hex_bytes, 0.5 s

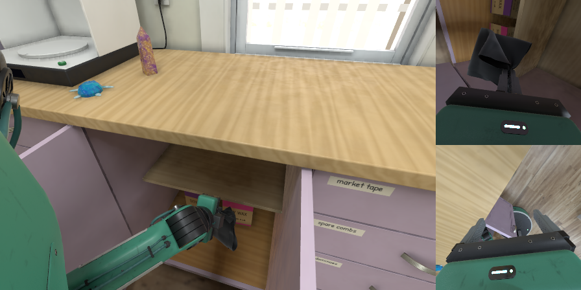R 373 51 200, 0 100 0, 47 0 -89, 110. L -10 565 409, 31 67 67, 21 -74 65, 5. Camera 1133, -1 61 80, 100 2 0

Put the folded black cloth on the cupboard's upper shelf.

8057FE8038008008000008C69CAB85A2A9DA6C1F11
